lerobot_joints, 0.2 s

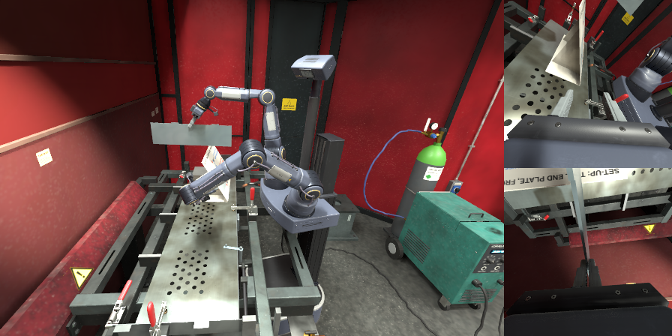R joints -45 14 -58 75 -9 60 3, 545 -357 510, 52 -14 -84, 26 97 0, 3. L joints -8 59 -6 71 43 87 83, 481 -24 255, -48 -77 -41, -83 26 49, 56. Torso joints 575. Base. Camera 604 986 836, -29 -87 -41, -95 30 5
{"right_j1.pos": -44.8, "right_j2.pos": 14.4, "right_j3.pos": -57.7, "right_j4.pos": 75.2, "right_j5.pos": -9.2, "right_j6.pos": 59.9, "right_j7.pos": 3.2, "right_grip.pos": 3, "left_j1.pos": -8.2, "left_j2.pos": 58.8, "left_j3.pos": -5.8, "left_j4.pos": 71.4, "left_j5.pos": 43.1, "left_j6.pos": 86.7, "left_j7.pos": 83.3, "left_grip.pos": 51, "t1.pos": 574.7, "forward.pos": 0.0, "left.pos": 0.0, "turn_left.pos": 0.0}

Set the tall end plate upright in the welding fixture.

{"right_j1.pos": -45.1, "right_j2.pos": 14.1, "right_j3.pos": -57.8, "right_j4.pos": 74.9, "right_j5.pos": -9.4, "right_j6.pos": 60.3, "right_j7.pos": 3.2, "right_grip.pos": 0, "left_j1.pos": -8.2, "left_j2.pos": 58.8, "left_j3.pos": -5.8, "left_j4.pos": 71.5, "left_j5.pos": 43.1, "left_j6.pos": 86.6, "left_j7.pos": 83.3, "left_grip.pos": 51, "t1.pos": 575.2, "forward.pos": 0.0, "left.pos": -2.6, "turn_left.pos": 0.0}
